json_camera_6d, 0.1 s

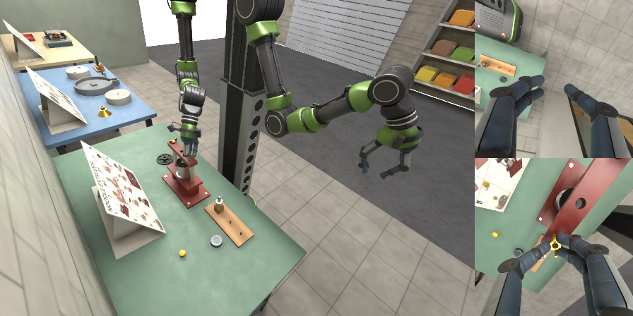R -191 -11 899, -9 75 66, 17 -64 75, 7, tips 0 -13 145, 12 12 146, -12 10 147. L 386 33 617, -9 76 65, 84 41 -36, 30, tips 0 24 146, 12 -23 147, -12 -23 147. Base. Camera 856, 9 -75 -65
{"right": {"position": [-0.191, -0.011, 0.899], "rotation": [-0.981, -0.180, 0.072, 0.172, -0.637, 0.751], "gripper": 0.007, "thumb": [0.000, -0.013, 0.145], "index": [0.012, 0.012, 0.146], "middle": [-0.012, 0.010, 0.147]}, "left": {"position": [0.386, 0.033, 0.617], "rotation": [0.541, -0.513, 0.666, 0.837, 0.408, -0.365], "gripper": 0.030, "thumb": [0.000, 0.024, 0.146], "index": [0.012, -0.023, 0.147], "middle": [-0.012, -0.023, 0.147]}, "base": [0.000, 0.000, 0.000]}

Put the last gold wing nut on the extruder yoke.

{"right": {"position": [-0.191, -0.008, 0.902], "rotation": [-0.981, -0.179, 0.072, 0.171, -0.634, 0.754], "gripper": 0.000, "thumb": [0.000, -0.004, 0.142], "index": [0.012, 0.004, 0.143], "middle": [-0.012, 0.001, 0.143]}, "left": {"position": [0.386, 0.033, 0.617], "rotation": [0.541, -0.513, 0.666, 0.837, 0.409, -0.365], "gripper": 0.030, "thumb": [0.000, 0.025, 0.146], "index": [0.012, -0.023, 0.146], "middle": [-0.012, -0.023, 0.146]}, "base": [0.000, 0.000, 0.000]}
